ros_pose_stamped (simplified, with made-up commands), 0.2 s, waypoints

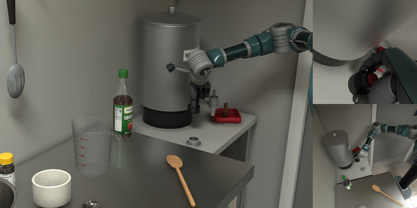R 561 -308 110, 0 0 -100, 30 -95 0, 39, tips 15 19 124, 24 73 125, 7 73 126, -10 42 56, -22 41 51. Base. Camera -52 1382 776, 39 -85 -35, -91 -42 3
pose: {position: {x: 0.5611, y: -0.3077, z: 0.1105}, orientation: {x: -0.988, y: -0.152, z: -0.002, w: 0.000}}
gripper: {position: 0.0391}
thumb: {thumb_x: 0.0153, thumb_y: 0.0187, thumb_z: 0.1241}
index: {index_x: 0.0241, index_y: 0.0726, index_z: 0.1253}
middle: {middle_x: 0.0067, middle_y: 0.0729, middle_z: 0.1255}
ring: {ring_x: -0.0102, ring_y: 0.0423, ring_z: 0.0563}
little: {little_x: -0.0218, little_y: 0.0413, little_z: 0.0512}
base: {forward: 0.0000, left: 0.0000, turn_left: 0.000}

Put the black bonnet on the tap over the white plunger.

pose: {position: {x: 0.5520, y: -0.3140, z: 0.1288}, orientation: {x: -0.971, y: -0.237, z: -0.002, w: 0.001}}
gripper: {position: 0.0243}
thumb: {thumb_x: 0.0172, thumb_y: 0.0414, thumb_z: 0.1192}
index: {index_x: 0.0229, index_y: 0.0610, index_z: 0.1232}
middle: {middle_x: 0.0063, middle_y: 0.0611, middle_z: 0.1221}
ring: {ring_x: -0.0106, ring_y: 0.0421, ring_z: 0.0562}
little: {little_x: -0.0213, little_y: 0.0412, little_z: 0.0512}
base: {forward: 0.0000, left: -0.0001, turn_left: 0.000}
